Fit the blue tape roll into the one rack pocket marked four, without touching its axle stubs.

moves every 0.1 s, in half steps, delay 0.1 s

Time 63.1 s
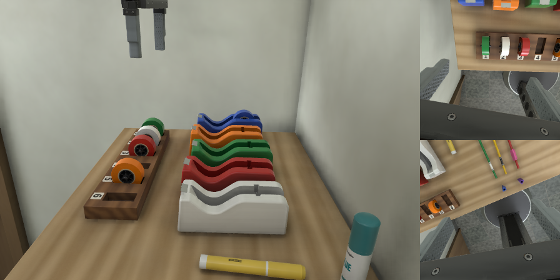C523 R468499308500600500477500403110e411415266 L469523418500600500477500403110e417441449

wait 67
L515504503500496500494e508488488
L532510506500492500481e520480477
L557518511500488500500e541486471
L579526514500486500482
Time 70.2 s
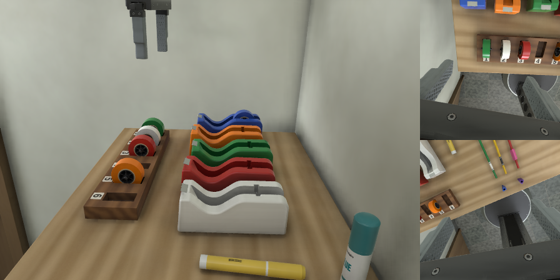C523 R468498308500600500477500403110e411415267 L473524419500600500481500402091e422438445

L592534520500486498500
L598536520500486498483
L598538520500486498500
L598540518500486498483
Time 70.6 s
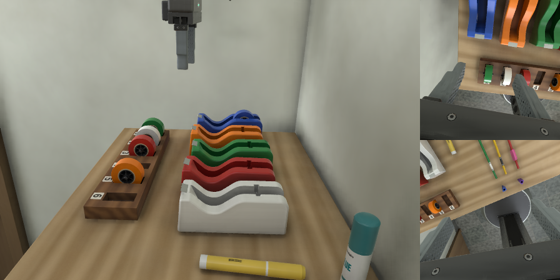C523 R468499308500600500477500403110e411415266 L490530423499600500490500401061e433440439

L596544519500488498500
L592548518500490498500
L579550516
L564552513502498498500
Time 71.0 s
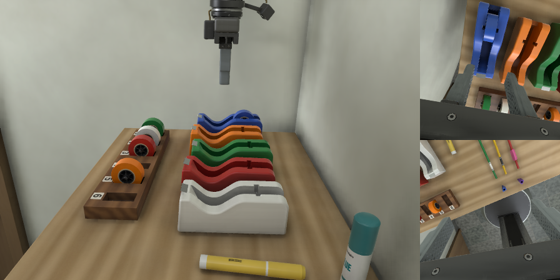C523 R468499308500600500477500403110e411415266 L512541427499600500499500400044e454450427

L541544510
L519532504
L506516501
hold
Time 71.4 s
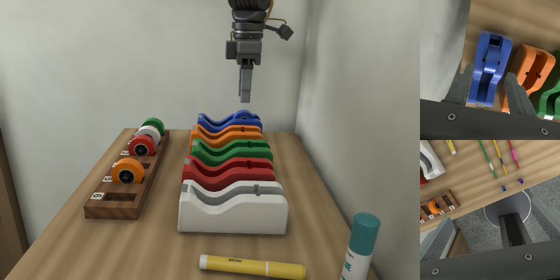C523 R468499308500600500477500403110e411415266 L520549429499600500500500400044e459456424

hold
hold
hold
hold
L500508498
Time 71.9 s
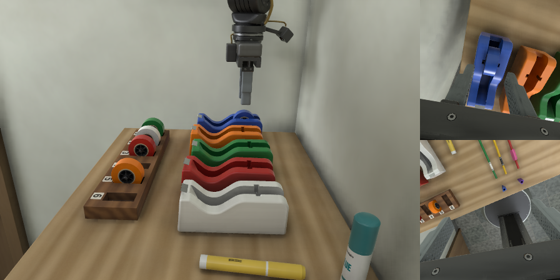C523 R468499308500600500477500403110e411415266 L520550429500600500500500400044e459456424

L501520496500500500494
L502530498
L500534500500500498486
L498530500
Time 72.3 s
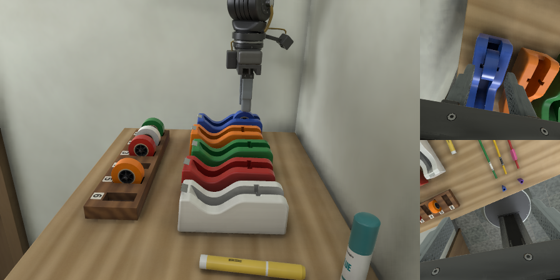C523 R468499308500600500477500403110e411415266 L520554428500600500500500400036e460458424

L500520500
L500508500500500500500
hold
hold
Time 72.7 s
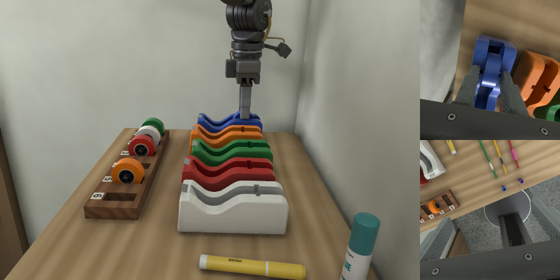C523 R468499308500600500477500403110e411415266 L520558428500600500500500400030e461461425

L500500500500500500470
L500500500
hold
hold
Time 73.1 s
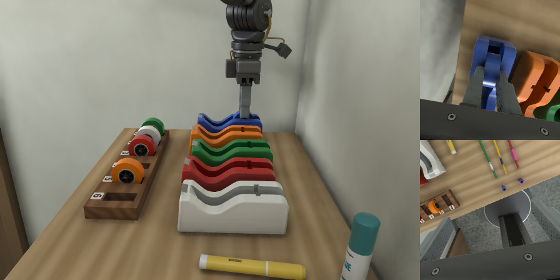C523 R468499308500600500477500403110e411415266 L520558428500600500500500400018e461461425

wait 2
L500490500
L500482500
L500470498
L500462498
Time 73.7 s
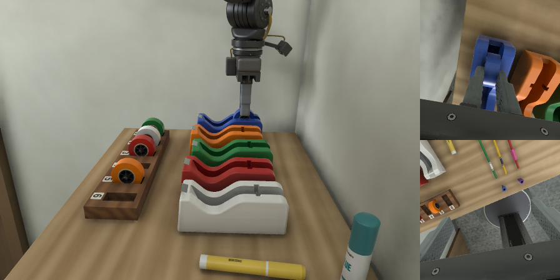C523 R468499308500600500477500403110e411415266 L520556428500600500500500400018e460459425

L500452498
L493450497
L475450479500500502500
L450454455501500504500
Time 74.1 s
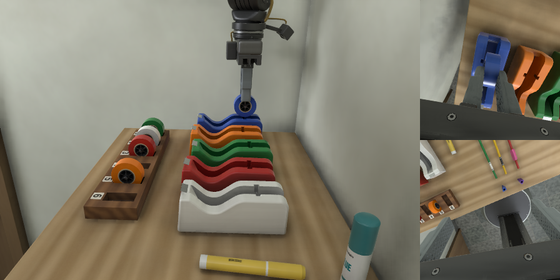C523 R468499308500600500477500403110e411415266 L519546428500600500500500400018e457452425

L429466435499502506500
L417478423499502506500
L412490420499500506500
L412496422500500508500
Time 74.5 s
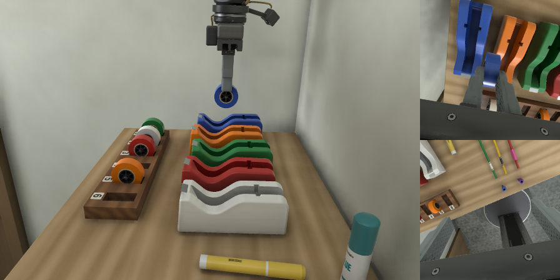C523 R468499308500600500477500403110e411415267 L504540414498600501499501400018e448445429

L412500422500502508500
L410504419498502509500
L410508419498502509500
L412514420500502508500
